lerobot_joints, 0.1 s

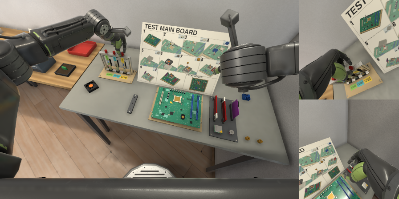R joints 123 48 -116 141 -117 106 -6, 420 -246 273, 56 9 -82, 24 -97 5, 19, tips 15 23 125, 15 70 125, 6 44 74, -10 40 66, -21 39 60. L joints 88 27 -94 65 73 -52 30, 674 144 152, 0 0 -100, -97 25 0, 6, tips 10 -33 124, 21 -63 125, 7 -45 70, -10 -42 61, -22 -41 56. Torso joints 447. Base. Head 0 56. Camera 95 0 584, 56 0 -83, 0 -100 0
{"right_j1.pos": 123.0, "right_j2.pos": 48.4, "right_j3.pos": -116.2, "right_j4.pos": 141.4, "right_j5.pos": -117.0, "right_j6.pos": 105.9, "right_j7.pos": -6.3, "right_grip.pos": 19, "right_thumb_x.pos": 14.6, "right_thumb_y.pos": 23.3, "right_thumb_z.pos": 124.7, "right_index_x.pos": 15.4, "right_index_y.pos": 70.3, "right_index_z.pos": 125.3, "right_middle_x.pos": 5.9, "right_middle_y.pos": 43.5, "right_middle_z.pos": 74.2, "right_ring_x.pos": -9.6, "right_ring_y.pos": 39.9, "right_ring_z.pos": 66.0, "right_little_x.pos": -21.5, "right_little_y.pos": 38.8, "right_little_z.pos": 59.7, "left_j1.pos": 88.0, "left_j2.pos": 27.4, "left_j3.pos": -93.8, "left_j4.pos": 65.2, "left_j5.pos": 72.6, "left_j6.pos": -51.5, "left_j7.pos": 30.2, "left_grip.pos": 6, "left_thumb_x.pos": 9.8, "left_thumb_y.pos": -33.0, "left_thumb_z.pos": 123.9, "left_index_x.pos": 20.7, "left_index_y.pos": -63.1, "left_index_z.pos": 124.6, "left_middle_x.pos": 7.0, "left_middle_y.pos": -44.9, "left_middle_z.pos": 69.7, "left_ring_x.pos": -9.6, "left_ring_y.pos": -42.0, "left_ring_z.pos": 61.4, "left_little_x.pos": -21.7, "left_little_y.pos": -41.1, "left_little_z.pos": 55.9, "t1.pos": 447.1, "forward.pos": 0.0, "left.pos": 0.0, "turn_left.pos": 0.0, "pan.pos": 0.0, "tilt.pos": 56.1}

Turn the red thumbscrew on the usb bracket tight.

{"right_j1.pos": 123.0, "right_j2.pos": 48.4, "right_j3.pos": -116.2, "right_j4.pos": 141.4, "right_j5.pos": -117.0, "right_j6.pos": 105.8, "right_j7.pos": -6.3, "right_grip.pos": 19, "right_thumb_x.pos": 15.0, "right_thumb_y.pos": 22.9, "right_thumb_z.pos": 124.8, "right_index_x.pos": 14.4, "right_index_y.pos": 69.8, "right_index_z.pos": 125.3, "right_middle_x.pos": 5.7, "right_middle_y.pos": 43.8, "right_middle_z.pos": 73.4, "right_ring_x.pos": -9.7, "right_ring_y.pos": 39.8, "right_ring_z.pos": 66.0, "right_little_x.pos": -21.0, "right_little_y.pos": 38.9, "right_little_z.pos": 59.2, "left_j1.pos": 88.0, "left_j2.pos": 27.4, "left_j3.pos": -93.8, "left_j4.pos": 65.1, "left_j5.pos": 72.6, "left_j6.pos": -51.5, "left_j7.pos": 30.1, "left_grip.pos": 4, "left_thumb_x.pos": 16.7, "left_thumb_y.pos": -36.3, "left_thumb_z.pos": 123.4, "left_index_x.pos": 16.2, "left_index_y.pos": -59.5, "left_index_z.pos": 124.1, "left_middle_x.pos": 6.9, "left_middle_y.pos": -44.9, "left_middle_z.pos": 68.9, "left_ring_x.pos": -9.7, "left_ring_y.pos": -42.0, "left_ring_z.pos": 61.4, "left_little_x.pos": -21.5, "left_little_y.pos": -41.1, "left_little_z.pos": 56.0, "t1.pos": 447.1, "forward.pos": -0.1, "left.pos": 0.0, "turn_left.pos": 0.0, "pan.pos": 0.0, "tilt.pos": 56.1}
